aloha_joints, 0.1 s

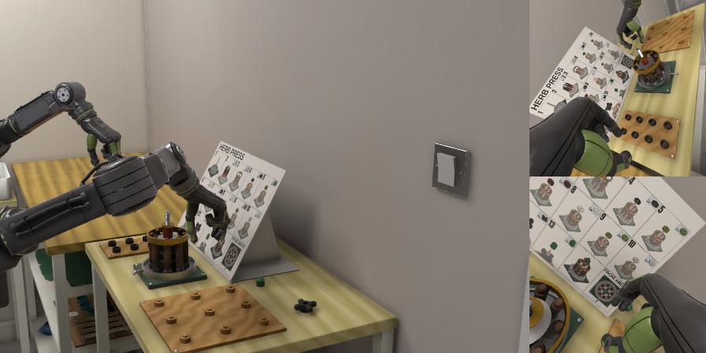R joints 122 38 -113 101 -96 64 -117, 540 -142 115, -3 3 -100, 100 5 -3, 41, tips 15 19 125, 23 74 125, 7 75 126, -10 41 65, -21 39 59. L joints 114 66 -79 104 113 -82 -5, 425 245 214, 0 0 -100, -64 77 0, 12, tips 15 -28 124, 15 -66 126, 7 -43 74, -10 -40 66, -21 -39 60. Torso joints 290. Base. Camera -75 -1425 614, 50 83 -24, 86 -52 0
[1.985, 1.146, -1.372, 1.821, 1.971, -1.427, -0.082, 0.12, 0.015, -0.028, 0.124, 0.015, -0.066, 0.126, 0.007, -0.043, 0.074, -0.010, -0.040, 0.066, -0.021, -0.039, 0.060, 2.138, 0.669, -1.964, 1.763, -1.679, 1.118, -2.043, 0.43, 0.015, 0.019, 0.125, 0.023, 0.074, 0.125, 0.007, 0.075, 0.126, -0.010, 0.041, 0.065, -0.021, 0.039, 0.059, 0.290, 0.000, 0.000, 0.000]

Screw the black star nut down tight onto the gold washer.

[1.985, 1.146, -1.372, 1.821, 1.971, -1.427, -0.082, 0.12, 0.015, -0.028, 0.124, 0.015, -0.065, 0.126, 0.006, -0.043, 0.073, -0.010, -0.040, 0.066, -0.021, -0.039, 0.060, 2.113, 0.699, -2.007, 1.699, -1.733, 1.152, -1.967, 0.43, 0.015, 0.019, 0.125, 0.024, 0.075, 0.125, 0.007, 0.076, 0.126, -0.010, 0.041, 0.065, -0.021, 0.039, 0.060, 0.290, 0.000, 0.000, 0.000]
